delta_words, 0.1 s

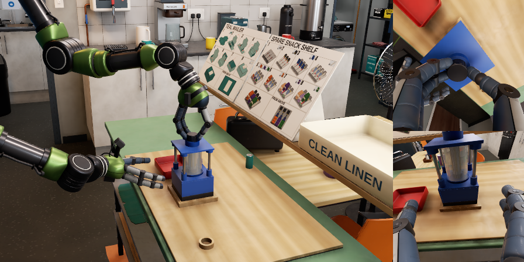R -123 528 1070, 90 27 33, 35 0 -94, 126, tips 0 -75 146, 12 74 147, -12 74 147. L -6 432 1115, -1 100 0, 90 1 -44, 21, tips 0 20 144, 12 -17 145, -12 -20 146. Base. Camera 644, 0 35 94, 100 -1 0

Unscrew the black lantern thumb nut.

R right 0 tipaway 0t500500500i500500500m500500500 L up 1 near 1 tipaway 0 open 1t500501500i500499500m500499500 B500500500
